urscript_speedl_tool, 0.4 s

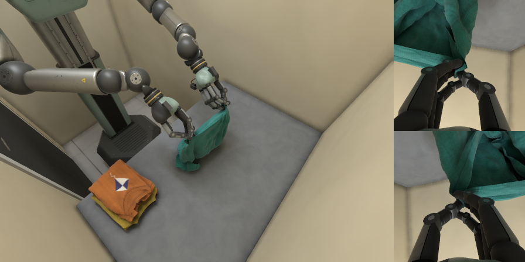R -40 523 347, 64 61 -47, 67 -13 73, 0, tips 0 -2 143, 23 -1 144, 0 13 150, -23 -6 144. L 88 515 479, 54 60 -59, 67 10 73, 0, tips 0 4 144, 23 -4 145, 0 -14 149, -23 4 144. Base. Camera 785, -1 82 57, 100 2 0

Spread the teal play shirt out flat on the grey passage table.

speedl(in_tool([0.000, -0.001, 0.015, 0.00, 0.01, 0.00]), a=5) # right
rq_move(255) # right
set_thumb([0.000, 0.000, 0.000]) # right
set_index([0.000, 0.000, 0.000]) # right
set_middle([0.000, 0.000, 0.000]) # right
set_ring([0.000, 0.000, 0.000]) # right
speedl(in_tool([0.000, 0.001, 0.015, 0.00, 0.01, 0.00]), a=5) # left
rq_move(255) # left
set_thumb([0.000, 0.000, 0.000]) # left
set_index([0.000, 0.000, 0.000]) # left
set_middle([0.000, 0.000, 0.000]) # left
set_ring([0.000, 0.000, 0.000]) # left
set_base([0.140, 0.000, -0.006])
